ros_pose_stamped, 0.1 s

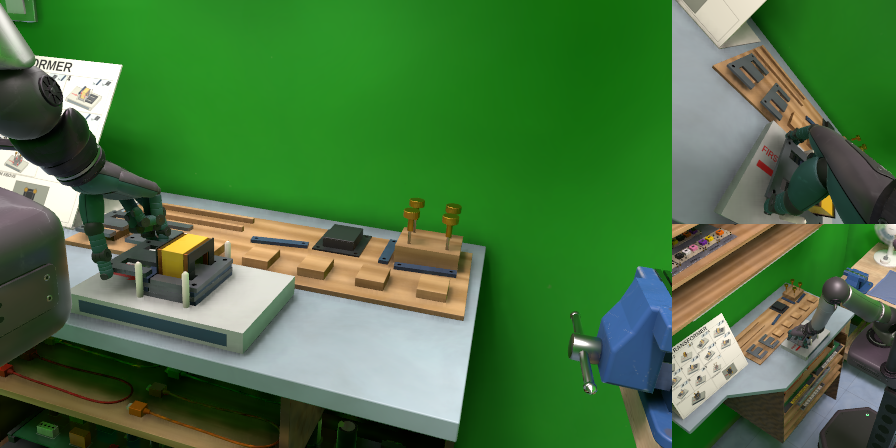R 436 113 59, -1 -20 -98, 100 2 -1, 93, tips 13 2 125, 22 111 122, 3 108 125, -10 40 66, -21 39 59. Base. Camera -103 -341 361, 89 29 -34, 33 -94 6
pose: {position: {x: 0.4363, y: 0.1131, z: 0.0589}, orientation: {x: 0.695, y: 0.712, z: -0.076, w: 0.069}}
gripper: {position: 0.0929}
thumb: {thumb_x: 0.0125, thumb_y: 0.0017, thumb_z: 0.1253}
index: {index_x: 0.0219, index_y: 0.1113, index_z: 0.1220}
middle: {middle_x: 0.0033, middle_y: 0.1077, middle_z: 0.1251}
ring: {ring_x: -0.0098, ring_y: 0.0404, ring_z: 0.0657}
little: {little_x: -0.0214, little_y: 0.0394, little_z: 0.0595}
base: {forward: 0.0000, left: 0.0000, turn_left: 0.000}

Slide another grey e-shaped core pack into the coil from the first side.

pose: {position: {x: 0.4367, y: 0.1067, z: 0.0577}, orientation: {x: 0.695, y: 0.712, z: -0.076, w: 0.069}}
gripper: {position: 0.0776}
thumb: {thumb_x: 0.0124, thumb_y: 0.0207, thumb_z: 0.1258}
index: {index_x: 0.0221, index_y: 0.1082, index_z: 0.1235}
middle: {middle_x: 0.0033, middle_y: 0.0933, middle_z: 0.1264}
little: {little_x: -0.0212, little_y: 0.0394, little_z: 0.0596}
base: {forward: 0.0002, left: 0.0000, turn_left: 0.000}
